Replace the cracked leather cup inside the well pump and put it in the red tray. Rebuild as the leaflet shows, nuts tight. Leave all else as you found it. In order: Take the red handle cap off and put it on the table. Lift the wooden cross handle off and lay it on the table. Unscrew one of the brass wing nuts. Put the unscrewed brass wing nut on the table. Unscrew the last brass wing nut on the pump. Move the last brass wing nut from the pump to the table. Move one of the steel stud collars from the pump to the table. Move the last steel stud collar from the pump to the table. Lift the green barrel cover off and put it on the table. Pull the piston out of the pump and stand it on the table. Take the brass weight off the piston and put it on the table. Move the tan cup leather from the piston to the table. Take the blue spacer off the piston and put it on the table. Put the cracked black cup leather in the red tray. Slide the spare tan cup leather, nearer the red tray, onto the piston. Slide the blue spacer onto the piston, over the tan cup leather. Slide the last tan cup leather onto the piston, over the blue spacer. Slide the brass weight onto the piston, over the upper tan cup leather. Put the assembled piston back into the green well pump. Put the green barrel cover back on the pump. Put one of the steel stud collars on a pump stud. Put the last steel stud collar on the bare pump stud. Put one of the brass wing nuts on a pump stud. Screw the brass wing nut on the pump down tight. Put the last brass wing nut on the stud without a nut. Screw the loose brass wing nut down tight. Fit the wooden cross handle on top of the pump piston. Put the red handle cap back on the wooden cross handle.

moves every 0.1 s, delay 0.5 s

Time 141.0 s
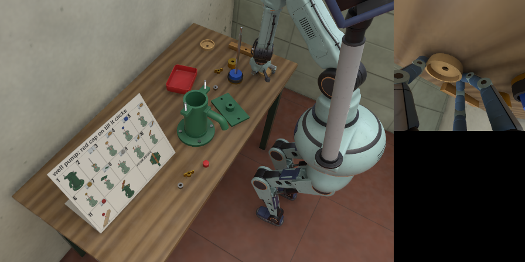C553 R575787562509587549402498520044t500428646i503507647m492507647e576647518

Rt500491497
Rt500491497i503501500m496499500
Rt500494498i503501500m497500500
Rt500498500i503501500m498501500
Rt500499500i504501500m500501500
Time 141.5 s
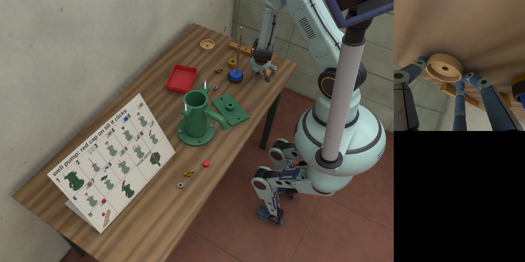C553 R575787562508587549402498520048t500426646i505508646m490508647e577647518

Ri505501501
Rt500499500i506502502
Ri507502503
Rt500499500
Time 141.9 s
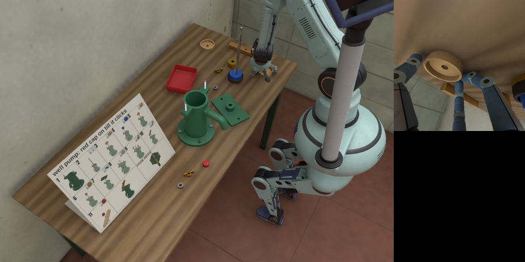C553 R575787562509587549402498520056t500417643i506509646m486507647e577647518

R500501500t500499500
Rt500498500i506503503
R499495500t500493498i509505505
R496485501t500492498i510505505
R492476495500501500500t500492497i507504504
R487469485500503500500t500494498i499498499
R483469474500505499500t500494498i496495497
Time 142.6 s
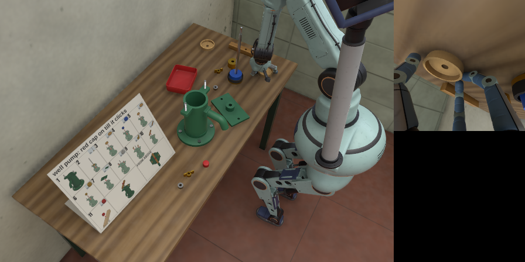C553 R575787562508587549402498520059t500415643i508509646m486508647e577647518

R479473466500506499500t500495498
R476477461500506500500t500495497i498496497
R474479459500506500500t500497498
R473478460500506499500t500499499i500499499
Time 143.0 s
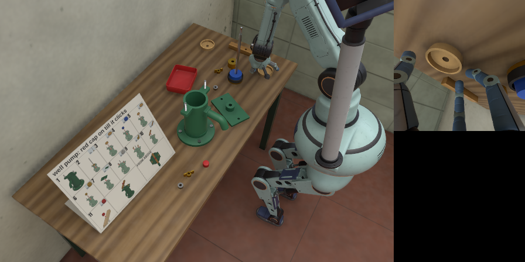C553 R572777559509587549402498522072t500405640i517514651m486508647e580639510

R471476464500505499500
R469474472500505500500
R469472484499505500500
R472475502499505500500
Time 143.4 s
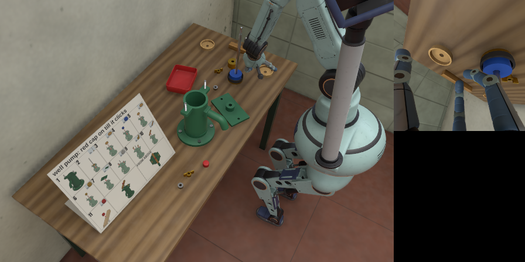C553 R563767545513586548404498529072t500399637i513508647m486508647e580631496

R476481519500505500500
R482494532500505499500
R487511538500505500500
R492527536500505500500
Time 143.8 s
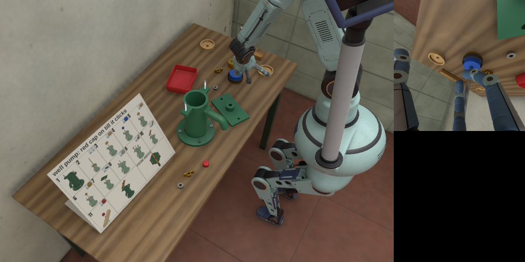C553 R549755531518586547407499537072t500399637i513508646m486508647e582628487

R496539527500505500500
R498543518501505500500
R500538510501503500500
R501530504500502500500
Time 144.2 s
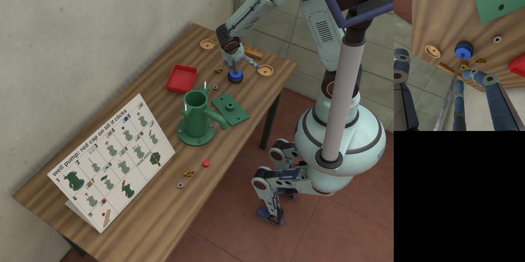C553 R541751540522587545410500544072t500399637i513508646m486508647e578631492

R500519501500502501500
R500510500
hold
hold
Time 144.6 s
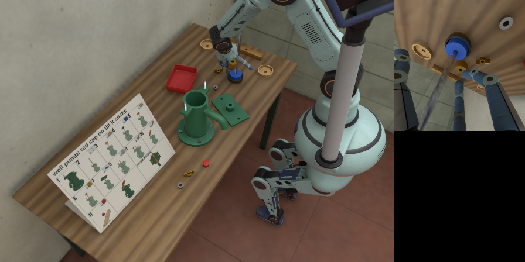C553 R539767551526587543414501551072t500399637i513508646m486508647e567644501

hold
Rt500523510i492495499m508495499
hold
Rt500522507
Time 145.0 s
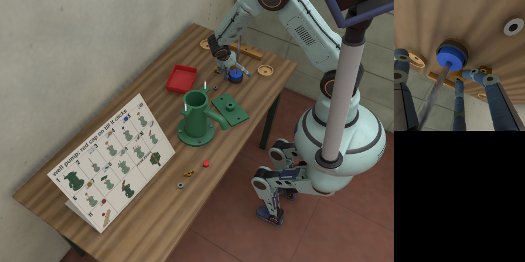C553 R539774551526587543415500552072t500399637i513508646m486508647e564647502

Rt500512502
hold
hold
hold
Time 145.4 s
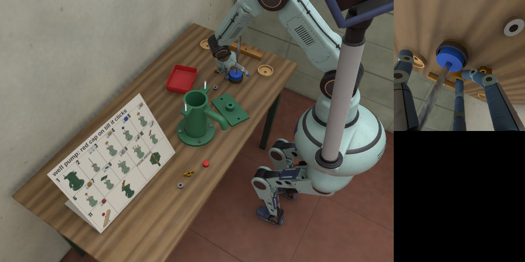C553 R539774551526587543415500552053t500416645i508505646m491505646e564647502

hold
hold
R499507503t500497499
R499514505
R500514503t500498500
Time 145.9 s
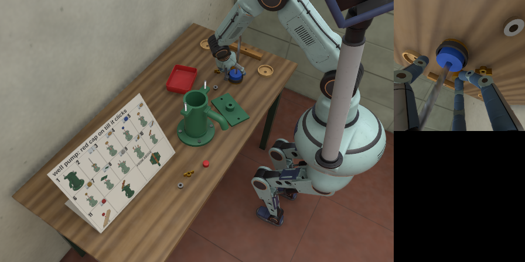C553 R539774551526587543415500552042t500428647i507503646m493503646e564647502

R502511500
R502506499
hold
hold
hold
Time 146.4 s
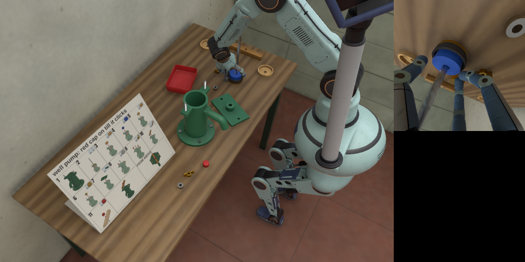C553 R539779553526587542415500552044t500426646i507503646m493503646e562650504

Rt500513502
hold
Rt500512501
Rt500512501m502499499
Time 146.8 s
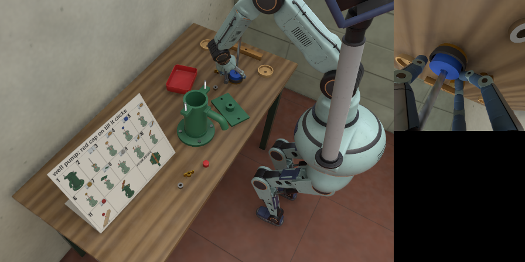C553 R540780552526587543415500552043t500426647i506503646m493503646e562651504

Rt500515501m504498498
Rt500517500m506497496
Rt500518500i498497498m508494495
Rt500519500i497494497m508492494
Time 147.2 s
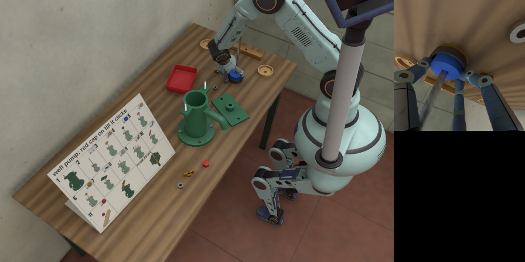C553 R540780552526587543415500552038t500435648i506504646m493504646e562651504

Rt500518499i496490495m506489494
Rt500518499i495488495m505488494
hold
hold
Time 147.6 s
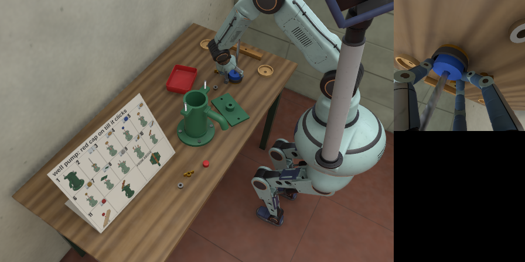C553 R540780552526587543415500552036t500442648i507507647m493507647e562651504

R500494500
R500485500
R500473500
R500463500
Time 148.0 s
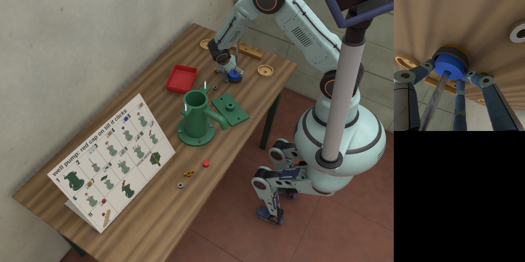C553 R540780552526587543415500552035t500442648i507506646m493507646e562651505

R500458500
R500457500i496490496
R500456500
R500457500
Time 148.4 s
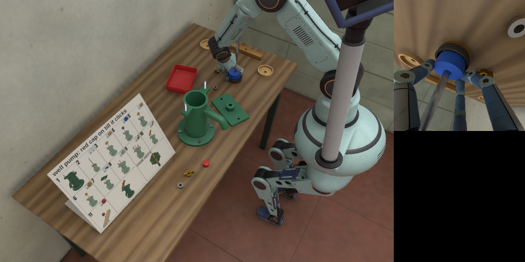C553 R540774552526587543415500552035t500442648i507506646m493507646e565647503

R500457500
R499457500
R499458500
R499458500
